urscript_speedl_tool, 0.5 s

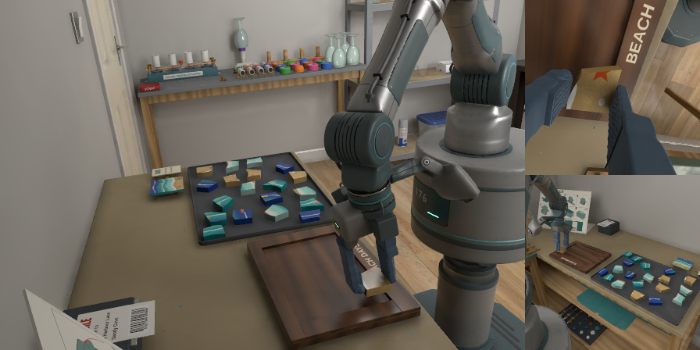R 167 456 604, 19 98 6, 95 -20 24, 42. Base. Camera 515, -3 40 92, 100 8 0

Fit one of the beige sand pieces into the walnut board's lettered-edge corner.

speedl(in_tool([0.002, -0.001, 0.002, 0.00, 0.00, 0.00]), a=5)
rq_move(149)
set_base([0.000, 0.000, 0.000])
